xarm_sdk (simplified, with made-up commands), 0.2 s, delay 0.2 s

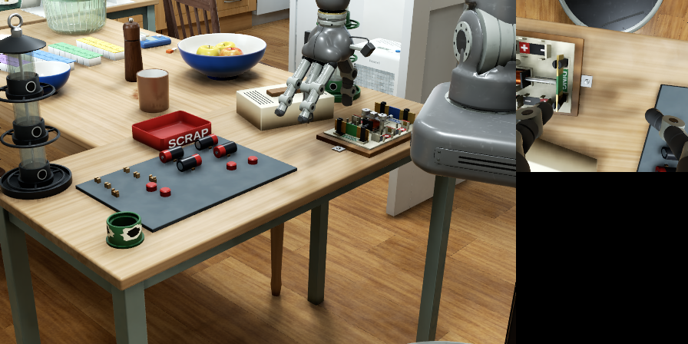R 400 -170 872, 0 1 -100, 33 94 1, 117, tips 0 -74 176, 30 124 157, 0 66 178, -30 124 157. Base. Camera -20 1280 1403, 34 -84 -42, -93 -37 1
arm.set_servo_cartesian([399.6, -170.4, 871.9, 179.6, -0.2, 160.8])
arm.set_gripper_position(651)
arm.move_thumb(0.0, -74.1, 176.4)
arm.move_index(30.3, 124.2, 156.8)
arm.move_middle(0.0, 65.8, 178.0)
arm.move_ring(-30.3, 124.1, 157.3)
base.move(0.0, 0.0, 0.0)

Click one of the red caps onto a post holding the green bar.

arm.set_servo_cartesian([447.3, -118.3, 871.1, 178.9, 0.0, 167.3])
arm.set_gripper_position(477)
arm.move_thumb(0.0, -60.7, 175.8)
arm.move_index(30.3, 123.7, 157.4)
arm.move_middle(0.0, 45.6, 175.9)
arm.move_ring(-30.3, 124.4, 157.1)
